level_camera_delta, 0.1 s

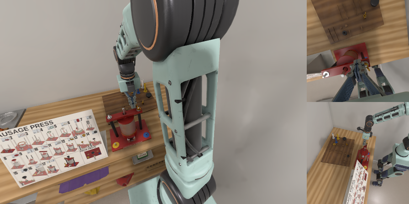R -113 461 448, 0 100 0, 94 0 35, 0. Base. Camera 709, 0 70 71, 100 0 0

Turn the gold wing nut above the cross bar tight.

R518500517500500500501 B500500500
